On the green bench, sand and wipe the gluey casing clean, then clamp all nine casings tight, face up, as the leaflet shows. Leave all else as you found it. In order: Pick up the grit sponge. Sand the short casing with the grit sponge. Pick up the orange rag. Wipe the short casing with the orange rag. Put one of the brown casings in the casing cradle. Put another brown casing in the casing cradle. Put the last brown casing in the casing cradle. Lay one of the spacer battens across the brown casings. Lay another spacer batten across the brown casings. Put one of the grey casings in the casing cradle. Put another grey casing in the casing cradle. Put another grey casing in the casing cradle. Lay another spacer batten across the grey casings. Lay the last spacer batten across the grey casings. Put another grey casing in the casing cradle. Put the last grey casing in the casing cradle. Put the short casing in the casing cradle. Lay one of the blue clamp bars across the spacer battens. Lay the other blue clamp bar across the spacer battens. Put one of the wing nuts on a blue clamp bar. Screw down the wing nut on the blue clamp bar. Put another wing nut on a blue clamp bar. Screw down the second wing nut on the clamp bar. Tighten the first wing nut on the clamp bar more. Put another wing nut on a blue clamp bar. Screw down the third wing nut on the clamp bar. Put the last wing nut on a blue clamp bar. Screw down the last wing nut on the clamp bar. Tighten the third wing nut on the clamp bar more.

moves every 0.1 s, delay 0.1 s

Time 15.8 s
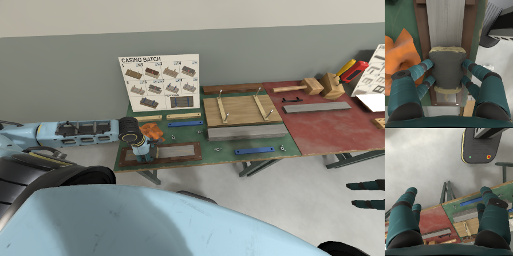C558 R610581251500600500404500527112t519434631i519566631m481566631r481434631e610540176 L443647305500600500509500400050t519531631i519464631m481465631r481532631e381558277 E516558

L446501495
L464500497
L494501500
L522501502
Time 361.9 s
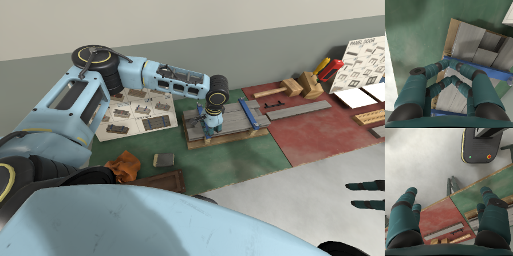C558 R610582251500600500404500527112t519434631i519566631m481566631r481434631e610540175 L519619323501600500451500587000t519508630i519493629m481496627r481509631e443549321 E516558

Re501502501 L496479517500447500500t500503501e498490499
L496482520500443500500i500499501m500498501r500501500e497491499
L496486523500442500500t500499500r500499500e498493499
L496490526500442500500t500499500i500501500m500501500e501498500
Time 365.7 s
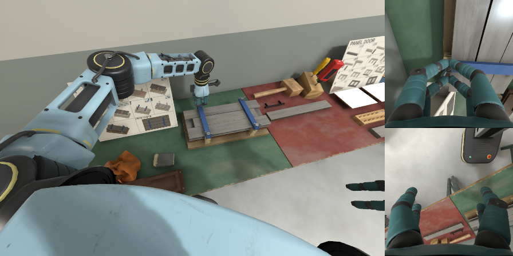C558 R610581251500600500404500527112t519434631i519566631m481566631r481434631e610540175 L509624365500600500516500401000t519506630i519493630m481493630r481506630e449551321 E516558

L499499499500567500500t499483490i500527483m500525484r500474483e501499500
L499499499500567500500t499474482i500538469m500537470r500462469
L499499499500567500500t499474482i500538468m500538469r500462468
L499500499500566500500i500538469
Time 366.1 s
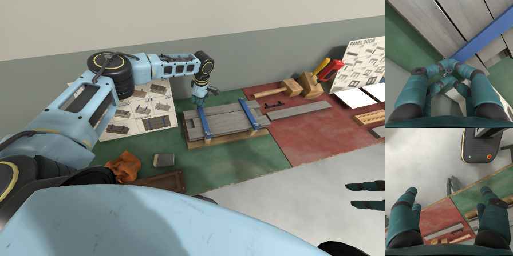C558 R610582251500600500404500527112t519434631i519566631m481566631r481434631e610540175 L509624365500600500441500419000t519504629i519494630m481495629r481504630e449552321 E516558

L499500499500566500500
L499500499500567500500e501502500
L499500499500567500500t499474483i500539469m500538470r500462469
L499500499500567501500
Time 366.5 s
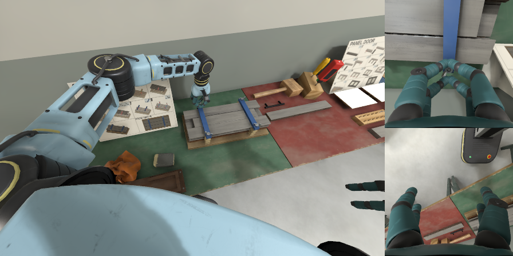C558 R610582251500600500404500527112t519434631i519566631m481566631r481434631e609540175 L509624365500600500401500485000t520503629i519494630m481495629r481504630e449553321 E516558

L499500498500567501500r500462468e503500500
L499500498500567500500i500539468r500461468
L499500498500567500500m500537469
L498500498500567500500
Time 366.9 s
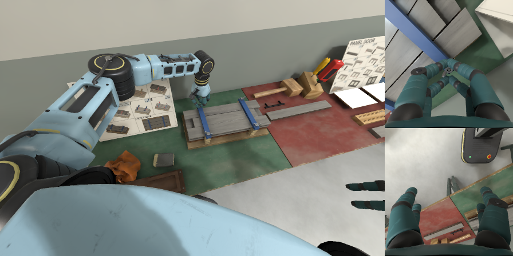C558 R610582251500600500404500527112t519434631i519566631m481566631r481434631e609540175 L510624365500600500420500560000t520503629i519494630m481496630r481505630e449553321 E516558

L498500499500567500500e502499500
L498500499500567500500t498475483
L498500499500567500500
L498500499500563500500
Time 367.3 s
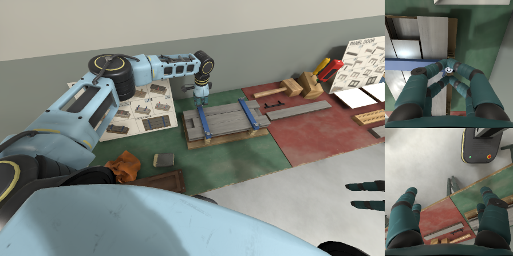C558 R610582251500600500404500527112t519434631i519566631m481566631r481434631e609540175 L510624365500600500487500599000t520503629i519494630m481496630r481505631e449553321 E516558

L498500499500545500500
L498500500500524500500
hold
Lr500460467
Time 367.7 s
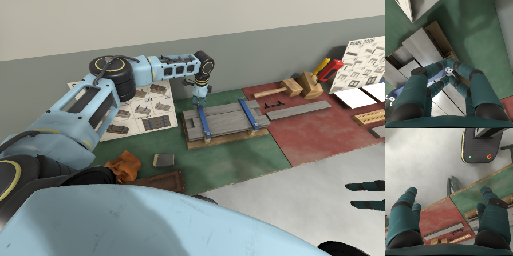C558 R610582251500600500404500527112t519434631i519566631m481566631r481434631e609540175 L510624365500600500534500594000t520502629i519494630m481496630r481505631e449554321 E516558

hold
L498499500500499500500t498476484m500536470r500461468
L498495500500490500500t499482489i500532478m500529480r500469478
L498490500500477500500t499496498i500513493m500510494r500487493e499492500
L498485500501462500500t499506502i500498500m500496501r500503500
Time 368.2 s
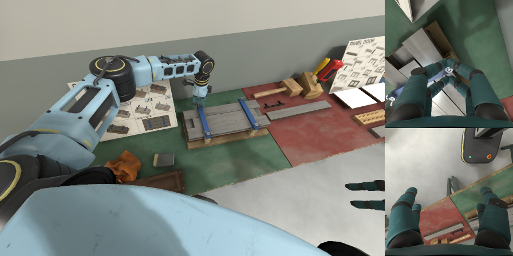C558 R610582251500600500404500527112t519434631i519566631m481566631r481434631e609540175 L510624365499600500532500595000t520503629i519494630m481496630r481505631e449554321 E516558

L499484499501450500500t499502501i500500501m500499500r500501500
L499488499500441500500t499494498i500510496m500510496r500489495
L499494499500435499500t499483491i500525485m500525485r500474485e500495500
L499498499500431499500t500481489i500529481m500529481r500470481
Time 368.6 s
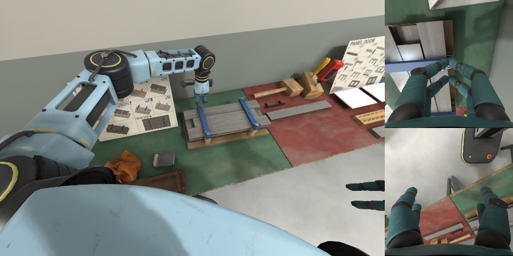C558 R610581251500600500404500527112t519434631i519566631m481566631r481434631e610540175 L510619365499600501479499598000t519506631i519493631m481494630r481507631e448551321 E516558

L499499499500430500500t500488493i500520488m500520488r500479488
L499500499500429500500t500495498i500510495m500510495r500490495
L499500499500429500500t500501500i500502499m500502499r500498499e503498500
L499500499500429499500i500501499
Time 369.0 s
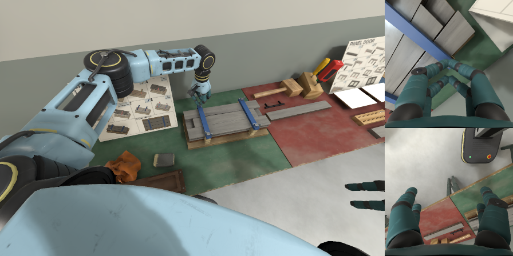C558 R610582251500600500404500527112t519434631i519566631m481566631r481434631e610540175 L510619365499600500413499550000t519505630i519494631m481495630r481505630e448551321 E516558

L498499499500430499500r500498498
L498499499500430499500t500499499m500503498
L498499499500430500500e501497500
L499499500500429500500
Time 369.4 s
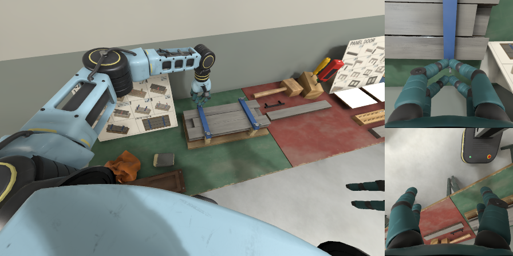C558 R610581251500600500404500527112t519434631i519566631m481566631r481434631e610540175 L509619365500600500405500468000t519507630i519493631m481494630r481507630e448550321 E516558

L499499500500429500500r500497499
L499499499500429500500
L499500499501433500500i500503499e501497500
L499500499501453500500t500499501i500501501m500500501r500499501
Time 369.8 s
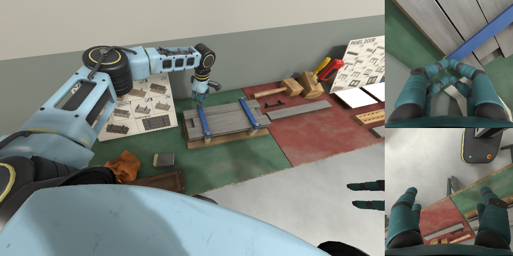C558 R610581251500600500404500527112t519434631i519566631m481566631r481434631e610540175 L510618365499600500461499408000t519507630i519493630m481494630r481507630e449549321 E516558

L499499499501476499500
hold
Lt500491495i500516491m500514492r500486492
L498500499500500500500t500481488i500531478m500529480r500471479
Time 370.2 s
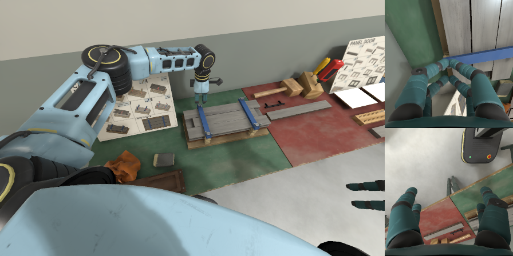C558 R610581251500600500404500527112t519434631i519566631m481566631r481434631e610540175 L510619365500600500502500400000t519507631i519493632m481493631r481507631e448548321 E516558

L498501499t500480487i500532476m500530478r500469477
L499508499t500487492i500523485m500521486r500479486
L499514499t500494496i500513492m500512493r500488493
L499516499t500501500i500503498m500502499r500498499
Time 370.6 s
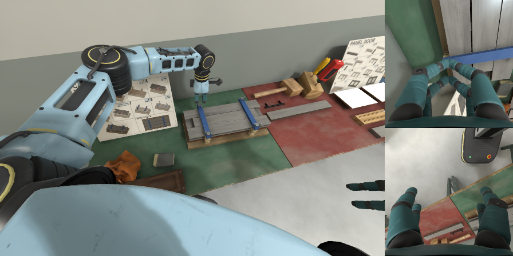C558 R610581251500600500404500527112t519434631i519566631m481566631r481434631e610540175 L509619365500600500502500400000t519505629i519495630m481495629r481505630e448549321 E516558

L499512500500503500500t500502500i500501499m500499499r500500499
L498507500500519500500i500501499r500500499
L499502500500538500500
L498501499500552500500m500501500
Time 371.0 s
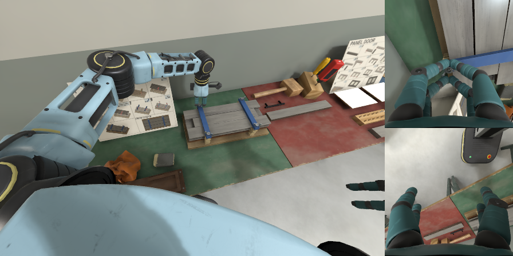C558 R610581251500600500404500527112t519434631i519566631m481566631r481434631e610540175 L510624365499600500496500400000t519508630i519494630m481493629r481507630e450551321 E516558

L499500499500557500500t500489495i500516491m500515492r500484491e501501500
L499500499500559500500t499480488i500531477m500528480r500470478
L500500498500558500500t498476484i500537469m500535471r500464470
L500500498500547500500m500534472r500464471
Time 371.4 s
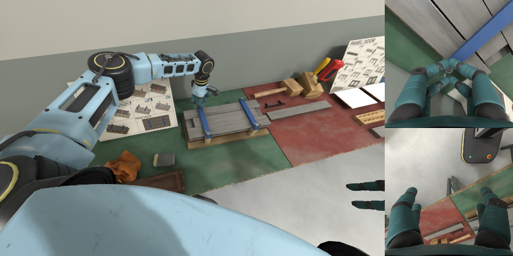C558 R610581251500600500404500527112t519434631i519566631m481566631r481434631e610540175 L509624365500600500437500422000t521505628i519495629m481495628r481506629e449552321 E516558

L500500498500534500500t497477485i500536470m500534473
L499500498500525500500e501499500
L499499499500500500500i500537470m500534473r500463471
Lt497477486
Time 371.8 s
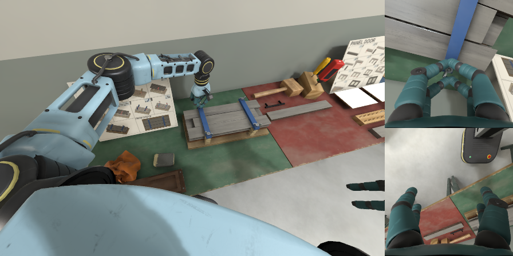C558 R610581251500600500404500527112t519434631i519566631m481566631r481434631e610540175 L510624365500600501409500458000t521504627i519495629m481497627r481506629e449552321 E516558

Lm500534473r500462470
hold
Lt499476485i500538469m500536472r500462470
hold
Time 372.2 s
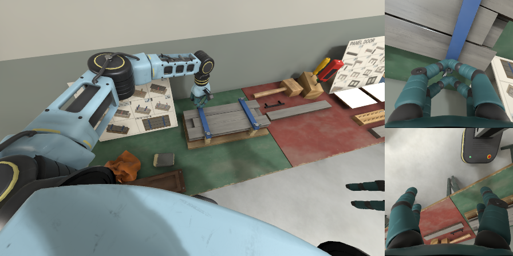C558 R610581251500600500404500527112t519434631i519566631m481566631r481434631e610540175 L510624365500600500412500452000t519504628i519495630m481496629r481505630e449552321 E516558

L499497499500498500500t499479487i500535474m500532476r500466474
L499492499500495500500t499490495i500520488m500518490r500480488
L498485498500492499500t499512502i500491500m500489501r500509500
L496478496500491499500t499527503i500471501m500470502r500528501
L490471490500492499500t499532502i500467501m500467502r500532501
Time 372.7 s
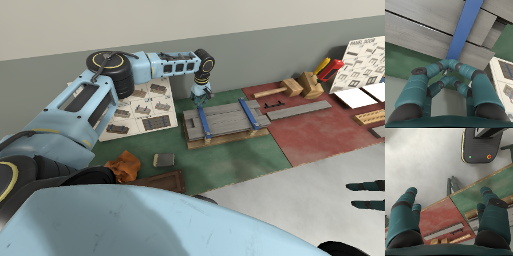C558 R610581251500600500404500527112t519434631i519566631m481566631r481434631e610540175 L509622365500600500415500448000t519506629i519495630m481495629r481506630e448551321 E516558

L483465483m500474501
L478461477
L475459474
L477463476i500498500r500502500
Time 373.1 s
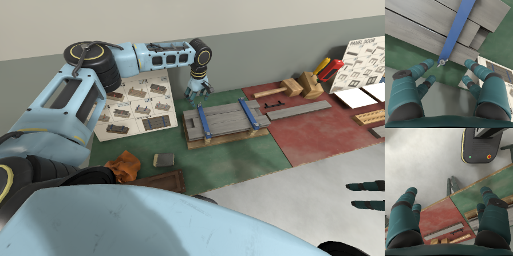C558 R610581251500600500404500527112t519434631i519566631m481566631r481434631e609540175 L505611360501600501418501442057t518537631i519464631m481464631r481536631e439546321 E516558

L481470480
L488481487
L494491493
L497497497
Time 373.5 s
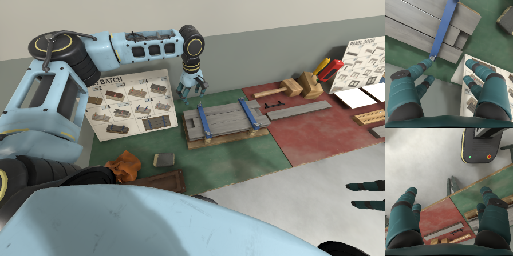C558 R610581251500600500404500527112t519434631i519566631m481566631r481434631e610540175 L499600353501600501418502442060t518538631i519462631m481462631r481538631e430541319 E516558

hold
hold
hold
hold
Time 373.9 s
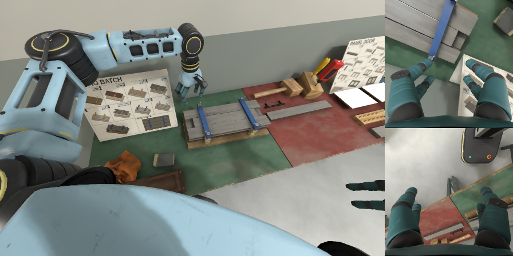C558 R610581251500600500404500527112t519434631i519566631m481566631r481434631e610540175 L498599353500600500418501442060t518538631i519462631m481462631r481538631e429541319 E516558

hold
hold
hold
hold
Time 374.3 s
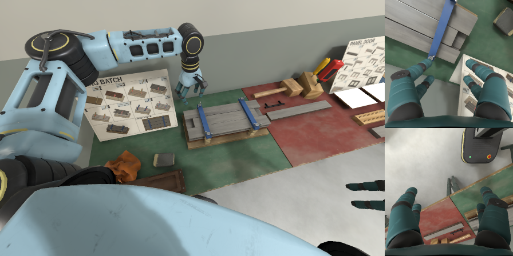C558 R610581251500600500404500527112t519434631i519566631m481566631r481434631e610540175 L498599353500600500418501442060t518538631i519462631m481462631r481538631e429541319 E516558

hold
hold
hold
hold
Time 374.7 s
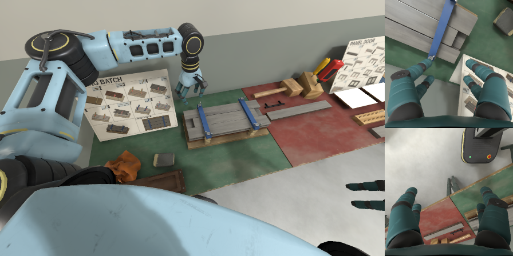C558 R610581251500600500404500527112t519434631i519566631m481566631r481434631e610540175 L498599353500600500418501442060t518538631i519462631m481462631r481538631e429541319 E516558

done
